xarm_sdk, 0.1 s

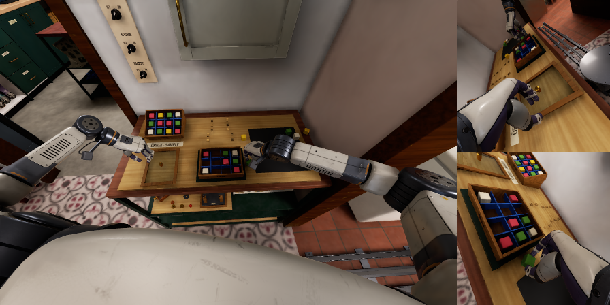R 506 -8 53, 0 0 -100, 68 73 0, 12, tips 15 27 124, 15 65 125, 7 43 71, -9 41 62, -22 39 56. L 412 459 70, 0 0 -100, -32 95 0, 25, tips 14 -27 124, 24 -67 125, 7 -67 126, -10 -40 66, -21 -39 60. Base. Camera 121 14 644, 57 11 -81, 20 -98 0
right.set_servo_cartesian([506.3, -8.3, 53.5, -179.8, 0.0, 137.2])
right.set_gripper_position(103)
right.move_thumb(15.4, 27.4, 124.3)
right.move_index(15.4, 64.6, 125.2)
right.move_middle(6.8, 43.5, 70.7)
right.move_ring(-9.5, 40.6, 62.4)
right.move_little(-21.5, 39.5, 56.2)
left.set_servo_cartesian([412.1, 459.2, 69.5, -180.0, 0.2, -161.5])
left.set_gripper_position(224)
left.move_thumb(14.5, -26.7, 124.3)
left.move_index(23.7, -67.1, 125.4)
left.move_middle(6.8, -67.0, 125.6)
left.move_ring(-9.7, -39.9, 66.3)
left.move_little(-21.2, -38.8, 59.8)
base.move(0.0, 0.0, 0.0)

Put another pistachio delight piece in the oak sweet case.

right.set_servo_cartesian([504.3, 1.6, 83.9, -179.9, 0.0, 133.2])
right.set_gripper_position(0)
right.move_thumb(16.0, 32.9, 123.3)
right.move_index(16.0, 59.8, 124.0)
right.move_middle(6.8, 43.4, 68.4)
right.move_ring(-10.0, 40.6, 61.1)
right.move_little(-21.5, 40.4, 54.4)
left.set_servo_cartesian([412.0, 459.2, 69.6, -180.0, 0.2, -161.5])
left.set_gripper_position(227)
left.move_thumb(14.6, -26.5, 124.3)
left.move_index(23.7, -67.7, 125.4)
left.move_middle(6.8, -67.1, 125.6)
left.move_ring(-9.8, -39.9, 65.6)
left.move_little(-21.0, -38.7, 59.8)
